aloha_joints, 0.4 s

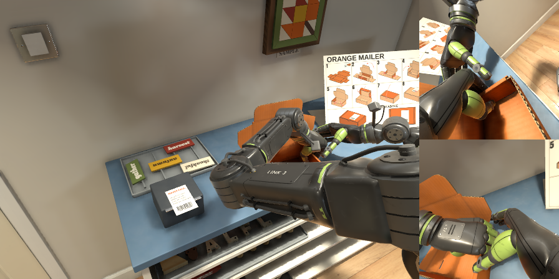R joints 2 30 -20 119 36 -44 68, 455 -86 78, 18 85 -50, 97 -25 -8, 96, tips 15 -12 123, 21 106 124, 4 106 125, -12 107 122, -28 103 103. L joints 57 19 -74 87 77 -57 -38, 440 -62 26, 8 -4 -100, 8 100 -3, 4, tips 13 -36 122, 16 -54 124, 4 -56 124, -12 -61 120, -27 -66 109. Torso joints 382. Base. Camera -55 514 620, 75 -33 -58, -42 -90 -4
[0.996, 0.330, -1.291, 1.524, 1.352, -0.998, -0.661, 0.04, 0.013, -0.036, 0.122, 0.016, -0.054, 0.124, 0.004, -0.056, 0.124, -0.012, -0.061, 0.120, -0.027, -0.066, 0.109, 0.030, 0.521, -0.345, 2.072, 0.635, -0.765, 1.183, 1.00, 0.015, -0.012, 0.123, 0.021, 0.106, 0.124, 0.004, 0.106, 0.125, -0.012, 0.107, 0.122, -0.028, 0.103, 0.103, 0.382, 0.000, 0.000, 0.000]

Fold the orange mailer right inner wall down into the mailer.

[0.994, 0.330, -1.291, 1.523, 1.352, -0.996, -0.661, 0.00, 0.020, -0.059, 0.113, 0.019, -0.039, 0.118, 0.005, -0.046, 0.120, -0.012, -0.061, 0.121, -0.027, -0.063, 0.109, 0.022, 0.508, -0.343, 2.083, 0.605, -0.775, 1.192, 1.00, 0.015, -0.012, 0.123, 0.021, 0.106, 0.124, 0.004, 0.106, 0.125, -0.012, 0.107, 0.122, -0.028, 0.104, 0.102, 0.382, 0.000, 0.000, 0.000]
